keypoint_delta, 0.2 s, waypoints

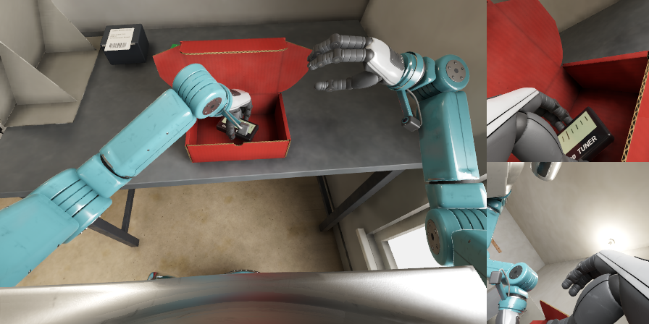R 136 281 348, -90 40 15, -42 -90 -12, 47, tips 15 16 124, 21 78 125, 4 78 125. L -13 472 385, 0 100 0, -45 0 -89, 52, tips 15 -13 124, 21 -79 125, 4 -80 125. Base. Camera 1368, 0 86 50, 100 0 0

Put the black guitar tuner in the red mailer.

R500500500501504501497496500t500500500i500500500m500500500 L499525501506501513493501487t500495500i500504500m500503499 B500500500
